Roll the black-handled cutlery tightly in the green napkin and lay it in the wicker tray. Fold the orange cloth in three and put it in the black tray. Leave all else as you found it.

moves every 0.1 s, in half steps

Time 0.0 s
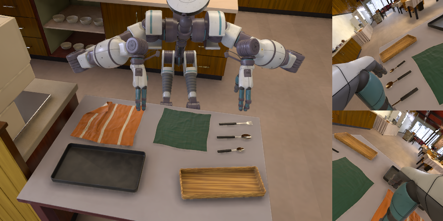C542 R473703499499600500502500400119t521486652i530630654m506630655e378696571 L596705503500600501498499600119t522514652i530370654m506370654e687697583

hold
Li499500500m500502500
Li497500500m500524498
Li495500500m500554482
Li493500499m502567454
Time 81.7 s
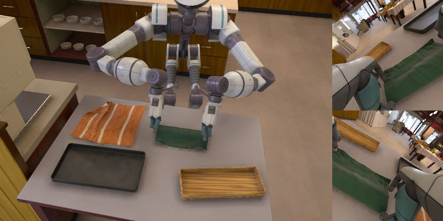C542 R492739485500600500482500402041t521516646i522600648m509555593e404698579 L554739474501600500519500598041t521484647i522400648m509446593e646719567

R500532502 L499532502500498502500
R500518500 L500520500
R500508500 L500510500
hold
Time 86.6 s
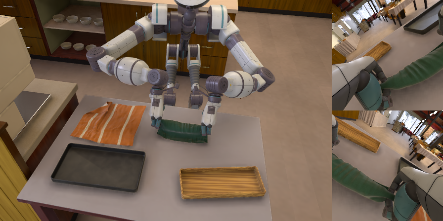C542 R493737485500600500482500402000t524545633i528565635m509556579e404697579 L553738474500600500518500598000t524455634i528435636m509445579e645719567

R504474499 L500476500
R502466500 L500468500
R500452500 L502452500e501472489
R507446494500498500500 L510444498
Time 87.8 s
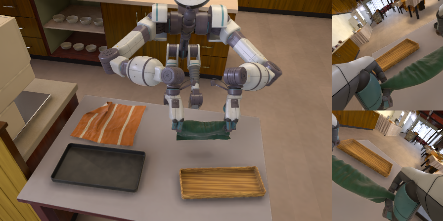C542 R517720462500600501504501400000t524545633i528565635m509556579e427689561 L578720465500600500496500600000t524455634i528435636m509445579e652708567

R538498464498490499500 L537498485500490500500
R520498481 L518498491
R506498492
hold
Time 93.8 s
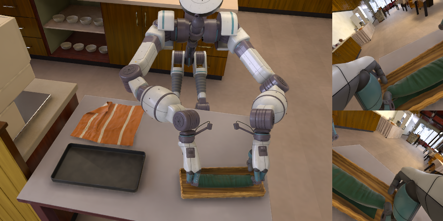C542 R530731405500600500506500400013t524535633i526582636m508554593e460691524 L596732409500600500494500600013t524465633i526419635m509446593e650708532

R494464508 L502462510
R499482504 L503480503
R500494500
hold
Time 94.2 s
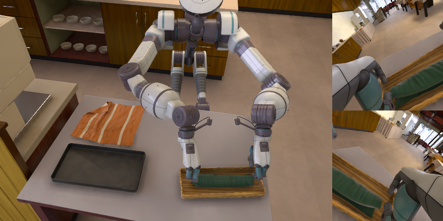C542 R529727406500600500506500400013t524535633i526582636m508554593e459688524 L596728409500600500494500600013t524465633i526419635m509446593e651705532

R500500500 L500500500
hold
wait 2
L500500500
hold
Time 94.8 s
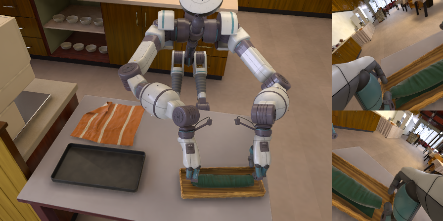C542 R529727406500600500506500400013t524535633i526582636m508554593e459688524 L596728409500600500494500600013t524465633i526419635m509446593e651705532

hold
R483500506t500498500i499502500 L483500506500502500500t500502500i500498500
R461500516500502500500t500495500i499504500 L460500514t500505500i499495500
R429500528500504500500t500496500 L425500523500504500500t500504500
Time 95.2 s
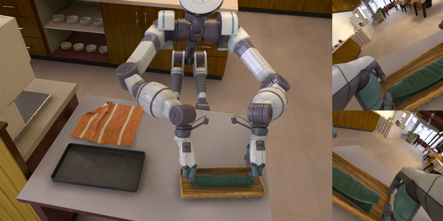C542 R524727409500600500505500400017t524532633i525584636m508554593e455689525 L591728411500600500495500600017t524468633i525416636m509446593e650706531

R404500538500504500500 L399500532498504499500
R387500545500506500500 L384502537498506499500e462510487
R382500548500506498500 L378502539500506500500e455506485
R383500550500504498500 L378502539500506500500e446506483
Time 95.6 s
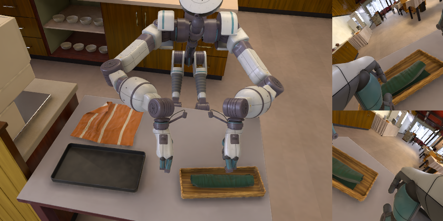C542 R500727418500600499501499400019t524531633i525586636m508554593e434690535 L566728419500600499500501600019t524469633i525414636m509446593e642708529

R383502550500504500500 L378502539500506500500e442508484
R380502549500506500500 L378502539500506500500e440506484
R380502549500506500500 L378502539500506500500e436504483
R380500549500506500500 L376502539500506500500e433504486
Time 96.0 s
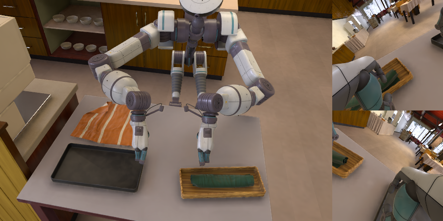C542 R475728429500600497497497400019t524531633i525586636m508554593e415691550 L539728428500600498504502600019t524469633i525414636m509446593e629709525

R382500548500506500500 L376500541498506500500e426502485
R382500548500506500500 L378500539498506500500e425500488
R382502548500504500500 L378502539500506500500e419498489
R382500548500504500500 L378502539500506500500e418496492
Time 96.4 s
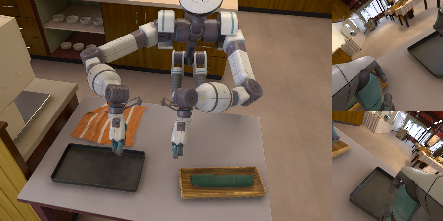C542 R449728440500600497493497400019t524531633i525586636m508554593e400690566 L513728436500600497508503600019t524469633i525414636m509446593e612709522

R382500548500506500500 L378500539498506500500e416494494
R382500548500506500500 L378502539498506500500e413494497
R383502550500506500500 L378500539498506500500e410492502
R382502548500506500500 L376502539498508500500e419468498
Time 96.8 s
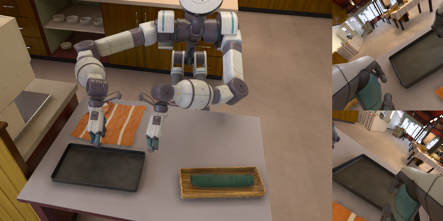C542 R424728450500600496488496401019t524531633i525586636m508554593e389688584 L486729445500600496513504599019t524469633i525414636m509446593e593708521

R382500548500506500500 L376502541498508500500e430428491
R383502550500506500500 L384502537498506500500e434412492
R383500550498506500500 L395498533499504502500e434414498
R388500547 L420500526500504502500e447432503
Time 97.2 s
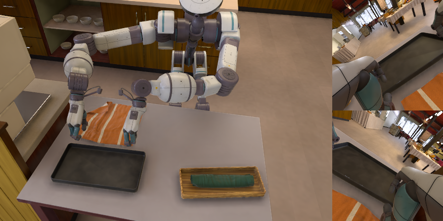C542 R399728461499600495484495401019t524531633i525586636m508554593e382685600 L462729453500600495517505598019t524469633i525414636m509446593e578691520

R397500540498504500500 L449498517e466452504
R423502532 L479500505e486476501
R452500520500502502500
R477498508500502502500 L503500497
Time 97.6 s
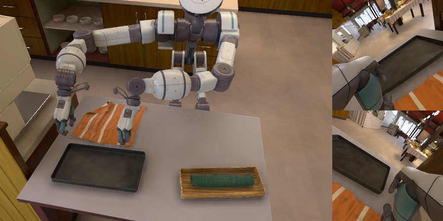C542 R384728467499600495483495402019t524531633i525586636m508554593e379683609 L457729454499600495518505598019t524469633i525414636m509446593e572685521

hold
R500500500
hold
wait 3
L500502498
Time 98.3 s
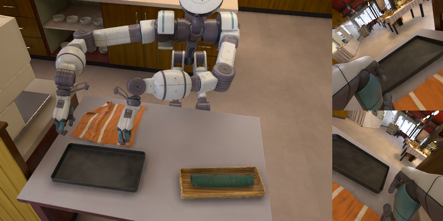C542 R384728467499600495482495402019t524531633i525586636m508554593e379683609 L457729454499600495518505598019t524469633i525414636m509446593e573685521

hold
hold
hold
B496501500
B484503500
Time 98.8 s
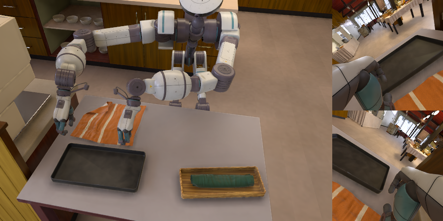C542 R384729468499600495482495402019t524531633i525586636m508554593e379683610 L458730454499600496518504598019t524469633i525414636m509446593e573685521

B471505501
B466506501
B472505501
hold
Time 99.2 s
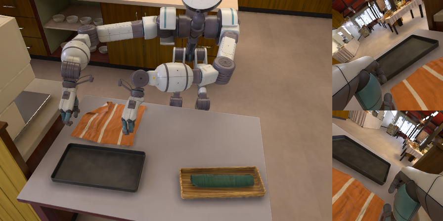C542 R387726482498600494482494402019t524531633i525586636m508554593e381683622 L460727469499600494518506598019t524469633i525414636m509446593e575685534

hold
hold
hold
hold
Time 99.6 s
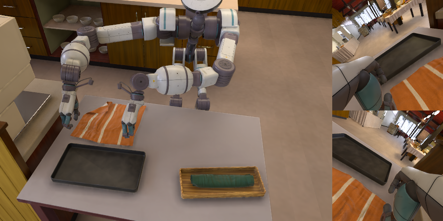C542 R387729479499600495483495402019t524531633i525586636m508554593e382683622 L460730466499600496517504598019t524469633i525414636m509446593e576685534

hold
hold
hold
hold
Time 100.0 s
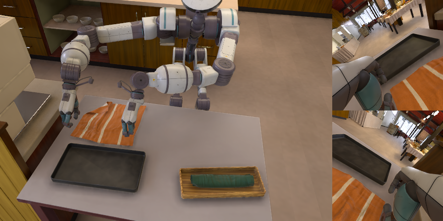C542 R387728480499600495483495402019t524531633i525586636m508554593e381683622 L460729466499600495517505598019t524469633i525414636m509446593e575685534

hold
R502508500 L498508499e498494500
R503522495502500500500 L492522494502500500500e490492502
R505544488506498499500 L486542487504498499500e477496506
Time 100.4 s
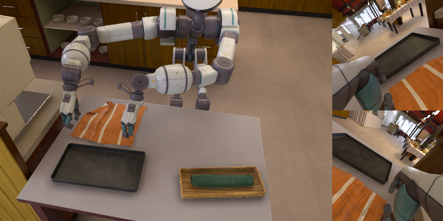C542 R387731479499600496483496402019t524531633i525586636m508554593e382684621 L459732466499600496517504598019t524469633i525414636m509446593e574684534

R506556484506498499500 L482554484506498499500e469508510
R508560484506498499500 L482556486506498499500e466518511
R506554490 L486552487
R503540495502500500500 L492540492
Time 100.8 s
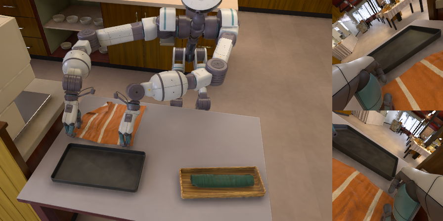C542 R388743477500600500484500401019t524531633i525586636m508554593e383687617 L456744463500600500516500599019t524469633i525414636m509446593e568687536

R501530498 L497530497500500502500
R502520500 L500520500
R502512500 L502514501500500500500
R500506500
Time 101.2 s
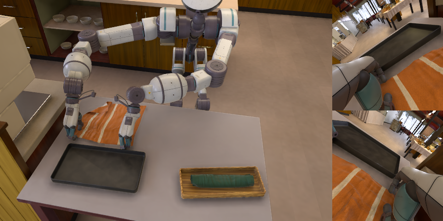C542 R389747476500600500484500401019t524531633i525586635m508554593e383688616 L456747463500600500516500599019t524469633i525414635m509446593e567690537

Ri500501500 L500506500
hold
hold
R501504504t500502500i500499500 L501504504t500499500i500501500
R502504508t500505500i500496500 L502504508t500495500i500504500
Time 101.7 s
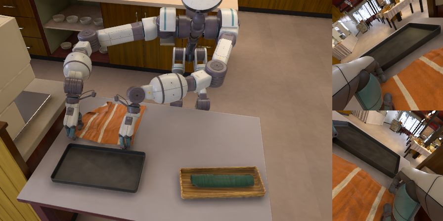C542 R389747477500600499484499401018t524532633i525586635m508554593e383688616 L456747463500600499516501599019t524469633i525414635m509446593e567690537

R501502514 L501504514
R502502518i500496501 L502502518i500504501
R502502516i500496501 L504502516i500504501
R500502510t500501500i500496500 L503502512i500504501
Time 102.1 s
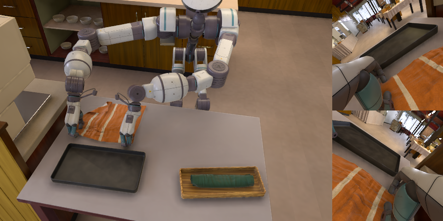C542 R390747480500600499484499401011t524536633i526581635m508554593e382687619 L457747466500600499516501599011t524464633i526420635m509446593e569691536

R499502504t500501500i501495500 Lt500499500i501504500
Rt500502500i500495500 L499502502t500497500i501505500
R500502500t500503500i500495500
Rt500503500i500495500 Lt500497500i500504500
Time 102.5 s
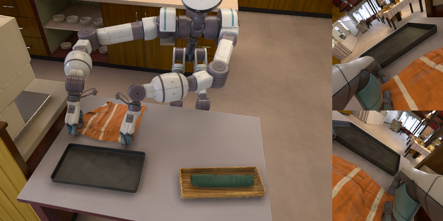C542 R389747480500600500484500401006t524538633i527575635m508554593e382687620 L457747467500600500516500599006t524462633i527425635m509446593e570691536

Rt500503500i500495500 Lt500497500i500504501
Rt500503500i500495501 Lt500497500i500504501
Rt500504500i500496501 Lt500496500i500504501
Rt500504500i500495500 Lt500496500i501505500
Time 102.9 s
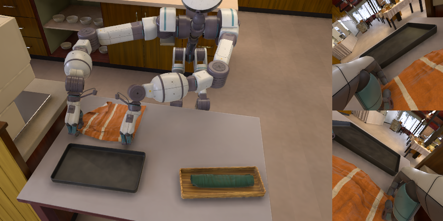C542 R389746480500600500484500401000t524542634i527570636m508554593e382687620 L457747467500600500516500599000t524458633i527430635m509446593e570691536

Rt500504500i501495500 Lt500496500i501505500
Rt500505500i501495500 Lt500496500i501505500
Rt500505500i500495500 Lt500496500i500504500
R500502500t500505499i500495499 L500500500t500496500i500504500
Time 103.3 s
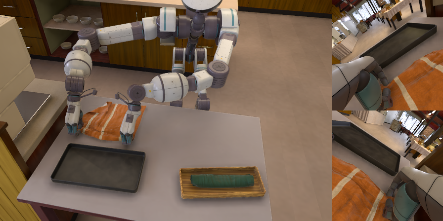C542 R390746480500600500484500401000t524545634i528566636m508554593e382687620 L457747467500600500516500599000t524455634i528434636m509446593e570691536

R499492504t500502499i500498499 L501490504t500500499i500501500
R500478510t501505497i501495497m500500498 L500476510t501497498i501503498m500500499e507482496
R502458516t501508496i501493496m500499496 L502458516t501494497i501506497m500500496e511472495
R503446522i502492496 L503448522t501492496i501507496e513470495
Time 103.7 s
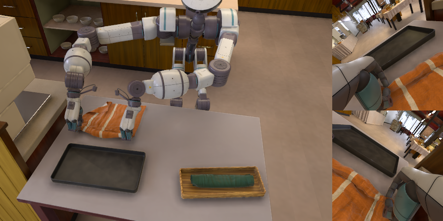C542 R390740483500600500484500401000t524545634i528566636m508554590e382685622 L457741469500600500516500599000t524455633i528435635m509446591e571688535

R503452520t501508496m500500496 L504454517m500500496
R503466512m500500496 L503466512m500500496
R501484504m500500496 L501484506t501492497m500500496
Rm500500496 Lm500500496
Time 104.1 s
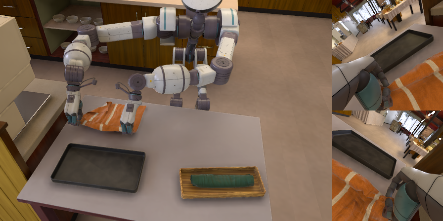C542 R390734485500600500484500401000t524545634i529565636m508554585e381683625 L458735472500600500516500599000t524454633i528435635m509446586e573684535

R500500500m500500496 Lm500500496
Rm500500496 L498498500m500500496
Rm500500496 Lm500500496
Rm500501497 Lm500500497
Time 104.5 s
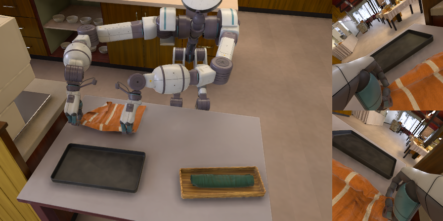C542 R390734485500600500484500401000t524545634i529565636m508554580e381683625 L457734472500600500516500599000t524454633i528435635m509446581e573684535

Lm500499497
R500498502m500502499 L502498500
R505488505 L508488506m500499499
R511472512 L514472513
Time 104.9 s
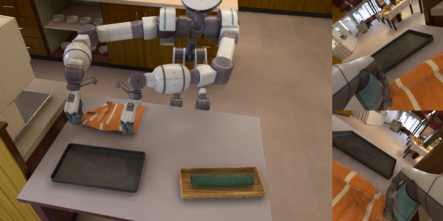C542 R391732486500600500484500401000t524545634i529565636m508556579e381683625 L458733472500600500516500599000t524454633i528435635m509445579e574684534

R522450521498500500500 L524450523498500500500e535468491
R528432528496500501500 L533434533496500501500e547436488
R532424531496498501500 L538426538e553430491
R533424533 L541424539498500499500e548444494
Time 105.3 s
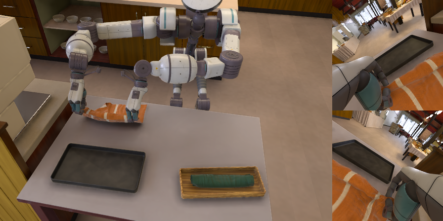C542 R397718492499600497484497401000t524545634i529565636m508556579e380680630 L465719479499600497516503599000t524454633i528435635m509444579e583673532

R532426531498500500500 L538426538498500499500e545448497
R532426529498500500500 L536426536498500500500e544424502
R525426525498500499500 L532426529e538426505
R519426518 L526424520500500500500e524440506
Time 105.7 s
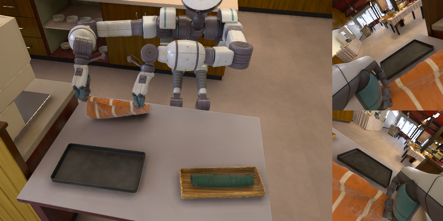C542 R403702498499600495484495401000t524545634i529565636m508556579e379677634 L472703486498600495516506599000t524454633i528435635m509444579e592659532

R510428506500500500500 L512428507
R503434495 L503432495
R500432490 L498432490
R500434490e504488468 L498432490
